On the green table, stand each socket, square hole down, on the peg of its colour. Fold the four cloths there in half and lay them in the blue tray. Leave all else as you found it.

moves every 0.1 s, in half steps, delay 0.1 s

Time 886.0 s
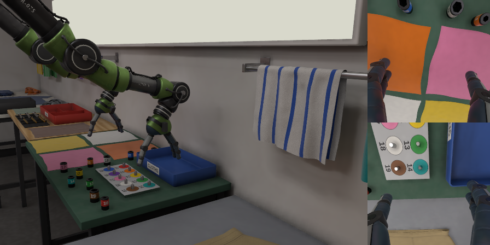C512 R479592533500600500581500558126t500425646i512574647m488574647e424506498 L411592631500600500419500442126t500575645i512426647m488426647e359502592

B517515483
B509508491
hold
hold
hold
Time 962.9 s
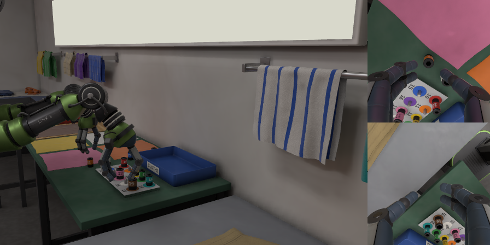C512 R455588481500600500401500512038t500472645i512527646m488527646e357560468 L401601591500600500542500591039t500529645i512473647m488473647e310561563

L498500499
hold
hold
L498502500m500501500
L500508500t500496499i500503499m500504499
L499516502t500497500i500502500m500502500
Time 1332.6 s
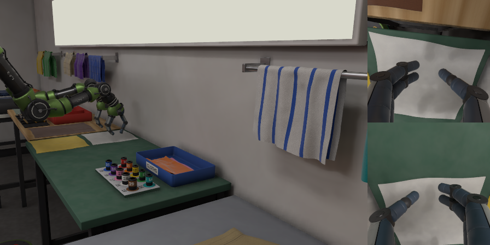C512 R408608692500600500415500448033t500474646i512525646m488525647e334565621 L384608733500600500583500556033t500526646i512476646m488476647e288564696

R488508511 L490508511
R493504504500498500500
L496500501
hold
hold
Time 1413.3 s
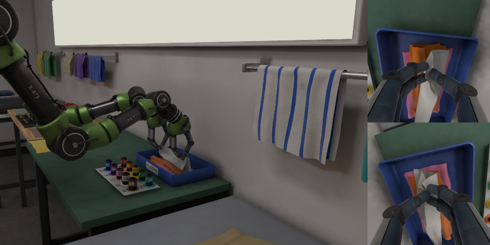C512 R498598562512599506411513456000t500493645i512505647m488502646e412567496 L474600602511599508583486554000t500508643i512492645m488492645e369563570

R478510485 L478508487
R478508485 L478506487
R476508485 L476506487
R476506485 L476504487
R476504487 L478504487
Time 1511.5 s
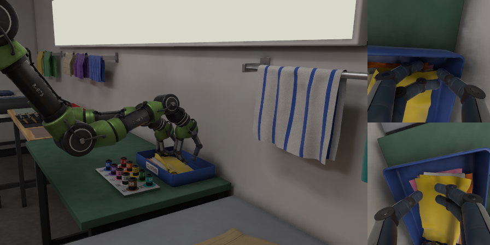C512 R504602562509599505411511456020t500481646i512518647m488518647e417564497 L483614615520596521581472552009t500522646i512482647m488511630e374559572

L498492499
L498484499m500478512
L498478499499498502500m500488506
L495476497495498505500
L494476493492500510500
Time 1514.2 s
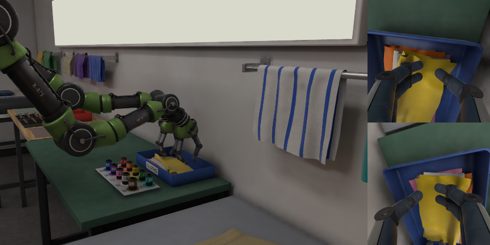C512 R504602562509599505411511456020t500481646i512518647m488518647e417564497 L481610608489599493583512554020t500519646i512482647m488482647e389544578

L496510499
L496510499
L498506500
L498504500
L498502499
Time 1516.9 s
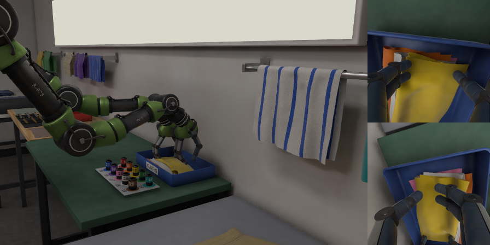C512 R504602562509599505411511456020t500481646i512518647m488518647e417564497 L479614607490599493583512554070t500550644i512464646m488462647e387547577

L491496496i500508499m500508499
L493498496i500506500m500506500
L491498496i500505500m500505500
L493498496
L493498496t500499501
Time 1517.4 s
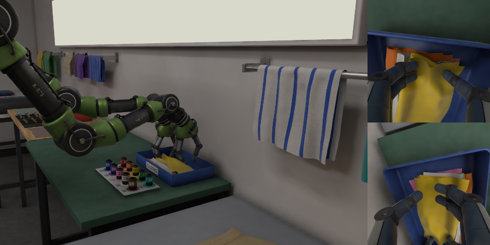C512 R504602562509599505411511456020t500481646i512518647m488518647e417564497 L478613606490599494583512554041t500532644i512474645m488473646e385549577

L493498496i500501501
Lt500500501i500500501m500500501
hold
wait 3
Lt500501500i500499500m500499500
L496498499t500505500i500491500m500492500
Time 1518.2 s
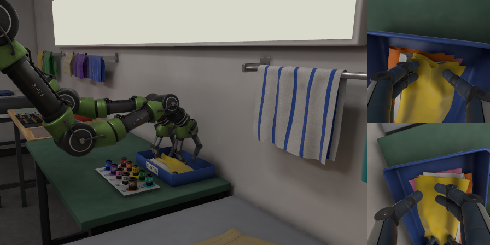C512 R504602562509599505411511456020t500481646i512518647m488518647e417564497 L477613605490599494583512554039t500532645i512476646m488475647e384550576

L495498497t500510500i500483500m500485500
L493498498t500511500i500483500m500484500
Lt500509500i500488500
L493498498t500506500
L495498497t500504500
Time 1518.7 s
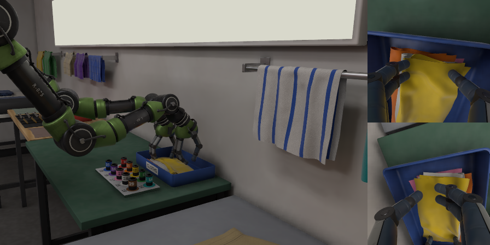C512 R504602562509599505411511456020t500481646i512518647m488518647e417564497 L476613605490599494583512554068t500544645i512459647m488459647e384550576

L495498497t500503500
L495498497
L495498497t500501500
L495498497
Lt500499500
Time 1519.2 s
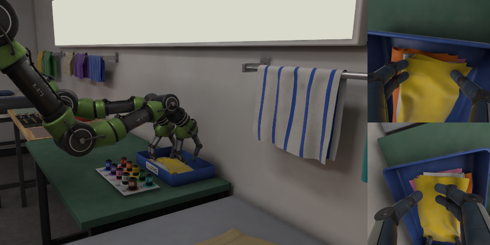C512 R504602562509599505411511456020t500481646i512518647m488518647e417564497 L476613604490599494583512554072t500547645i512457647m488458647e383551576

hold
Lt500497500i500502500m500502500
Lt500493500i500505500m500505500
Lt500493500i500506500m500506500
hold
Lt500496500i500504500m500504500
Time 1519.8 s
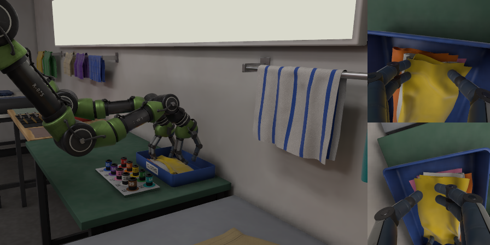C512 R504602562509599505411511456020t500481646i512518647m488518647e417564497 L476613604490599494583512554062t500541645i512462647m488462647e383551576

Li500503500
hold
Lt500498500i500502500m500502500
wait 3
L498494500i500501500
L498488500
L498482499
L498478499
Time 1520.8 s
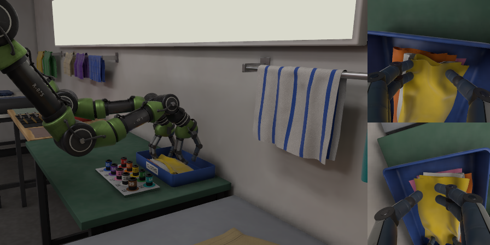C512 R504602562509599505411511456020t500481646i512518647m488518647e417564497 L476612604490599493583512554055t500538645i512466647m488466647e383551576

L498474499t500502500i500496500m500495500
L498472499t500506500i500491500m500491500
L498472500t500506500
L498476500
L498480500
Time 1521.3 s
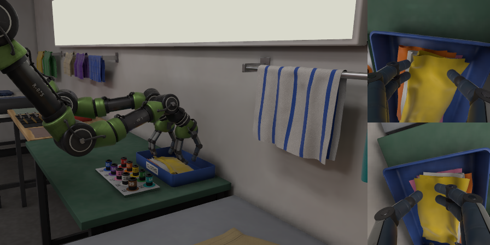C512 R504602562509599505411511456020t500481646i512518647m488518647e417564497 L476607604490599494583512554066t500542645i512459647m488459647e383551576

L498484499
hold
hold
hold
R496492499t500496500i500503500m500503500 L496492499501500498500t500504500i500496500m500496500
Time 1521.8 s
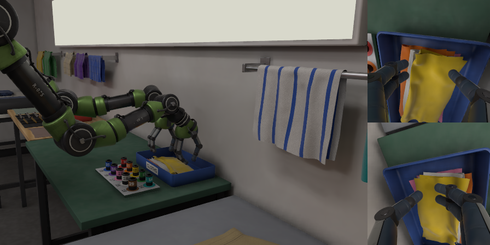C512 R504602562509599505411511456020t500481646i512518647m488518647e417564497 L476604604490599493583512554069t500544645i512457647m488458647e383551576

R495484497t500488500i500512500m500512500 L496484499t500513500i500488500m500487500
R491472496501500498500t500480500i500519500m500519500 L491468496504500493500t500520500i500480500m500480500
R488460493503500495500t500476500i500525500m500525500 L488456495506500490500t500523500i500478500m500478500
R486448491502500493500t500474500i500527500m500527500 L486442491507500488500t500516501i500481500m500481500
R483440488502500493500t500473499i500527499m500527499 L484434492509500486500t500509500i500488499m500488499
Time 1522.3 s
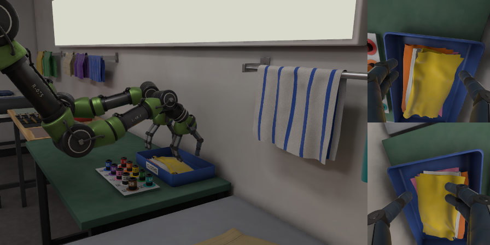C512 R503597561511599506411513456065t500458646i512540647m488540647e416565497 L475598604494600496584507554115t500567646i512435647m488435647e380554574

R478438485502500493500t500473499i500527499m500525499 L477432491511500485500t500506499
R474440479504500493500t500481499i500520499m500520499 L470434493510500483500
R469446473504500491500t500489499 L459440491510500483500i500499500m500499500
R465452467504500491500i500504500m500505500 L451446491511500485500t500501500
R462458462504500491500 L442456491511500485500
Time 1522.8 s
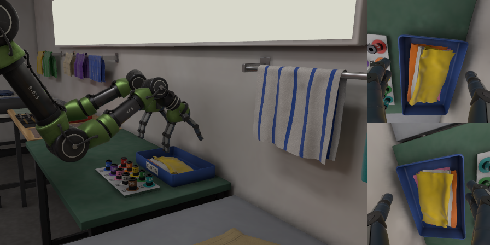C512 R499585558517598509412519456126t500426645i512573646m488572646e413567494 L470585602506600503584493554126t500575645i512426646m488426646e372561571

R459464458504500491500 L438462490509500486500
R459468456506500490500 L432468492509500486500
R458470455505500488500 L431470494509500487500
R458472455505500488500 L431472494509500487500
R456472455503500489500 L431472494509500487500
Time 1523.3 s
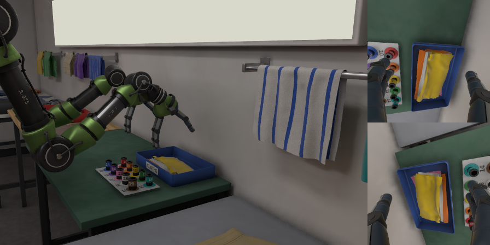C512 R489576547526596513414529457126t500425645i512574647m488574647e404572486 L455576601519597512582478553126t500575645i512426646m488426647e359569568

R456472455503500489500 L430472492509500487500
R456472455506500490500 L430474492509500487500
R458472455506500490500 L432474492507500488500
R458472455505500488500 L433474494507500488500
R458472453505500488500 L433472494509500486500
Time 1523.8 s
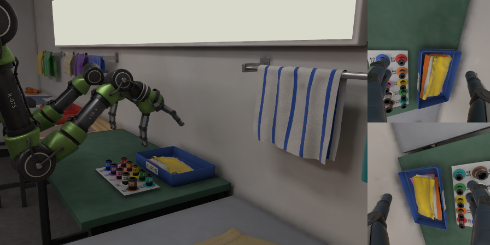C512 R480570537534593517417538459126t500425645i512574647m488574647e394576478 L440570599529594519579466551126t500575645i512426646m488426647e344575564

R458474455503500489500 L433472494509500486500
R461476458504500491500 L437474493509500487500
R464478463504500493500 L445478495508500490500
R473484474503500495500 L458484496504498493500
R483490481501500496500 L473490498503498495500
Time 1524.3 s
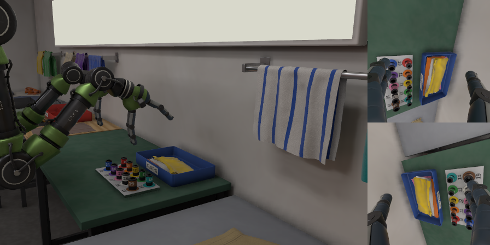C512 R472564528541589521420546460126t500425645i512574647m488574647e384578469 L426564598538589525575454548126t500575645i512426646m488426647e328578561

R492494492 L485494499
hold
L498498499
R498500499
hold
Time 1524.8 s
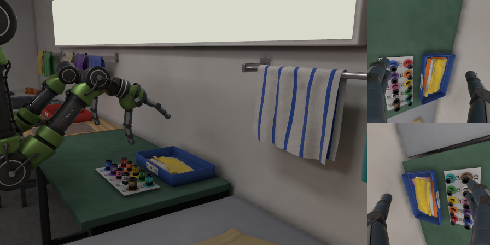C512 R470563526542588521421547460126t500425645i512574647m488574647e381578467 L424563598539588526574453549126t500575645i512426646m488426647e325578560

hold
hold
hold
hold
hold
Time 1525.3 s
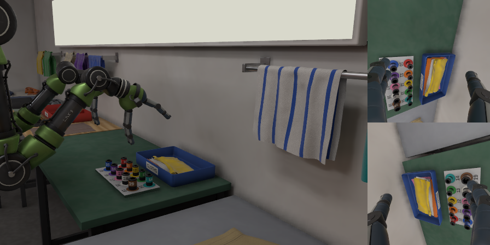C512 R470563526542588521421547460126t500425645i512574647m488574647e381578467 L424563598539588526574453549126t500575645i512426646m488426647e325578560

hold
hold
hold
hold
hold
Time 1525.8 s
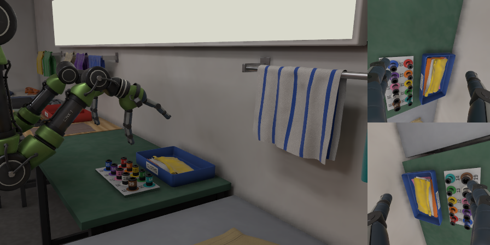C512 R470563526542588521421547460126t500425645i512574647m488574647e381578467 L424563598539588526574453549126t500575645i512426646m488426647e325578560

done
